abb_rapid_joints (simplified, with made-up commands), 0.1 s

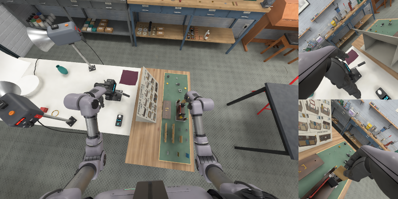R joints 1 12 102 15 -63 -4, 495 -319 182, 4 1 -100, 99 10 4, 0, tips 15 38 124, 21 53 125, 5 52 125, -12 42 56, -28 39 51. L joints 8 10 122 21 -94 -10, 481 270 319, 0 0 -100, -94 34 0, 96, tips 15 12 123, 26 -105 124, 5 -106 125, -16 -106 122, -40 -102 103. Torso joints 732. Base. Head -3 69. Camera 216 -3 939, 36 -2 -93, -5 -100 0
T_ROB_R: MoveAbsJ [0.6,11.6,102.2,14.8,-63.5,-3.7], v10, fine, tool0;
T_ROB_R: g_MoveTo 0.0;
T_ROB_R: Set_thumb [14.8,38.1,124.1];
T_ROB_R: Set_index [21.0,53.3,125.3];
T_ROB_R: Set_middle [5.0,51.8,125.3];
T_ROB_R: Set_ring [-11.7,42.1,56.4];
T_ROB_R: Set_little [-27.6,39.4,51.1];
T_ROB_L: MoveAbsJ [8.4,10.0,122.3,20.6,-93.6,-10.1], v10, fine, tool0;
T_ROB_L: g_MoveTo 96.0;
T_ROB_L: Set_thumb [15.0,12.0,123.1];
T_ROB_L: Set_index [25.9,-105.4,124.4];
T_ROB_L: Set_middle [5.0,-106.2,125.3];
T_ROB_L: Set_ring [-16.1,-106.3,121.7];
T_ROB_L: Set_little [-39.7,-102.0,103.2];
Set_torso [732.2];
Set_base [0.0,0.0,0.0];
Set_head [-2.8,68.7];

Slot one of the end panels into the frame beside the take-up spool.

T_ROB_R: MoveAbsJ [3.9,7.8,96.3,5.4,-60.6,3.7], v400, fine, tool0;
T_ROB_R: Set_thumb [15.8,49.4,121.0];
T_ROB_R: Set_index [21.0,47.1,123.0];
T_ROB_R: Set_middle [5.0,46.1,122.1];
T_ROB_R: Set_ring [-11.5,41.4,56.8];
T_ROB_R: Set_little [-27.3,39.4,51.0];
T_ROB_L: MoveAbsJ [8.4,10.0,122.4,20.7,-93.7,-10.0], v10, fine, tool0;
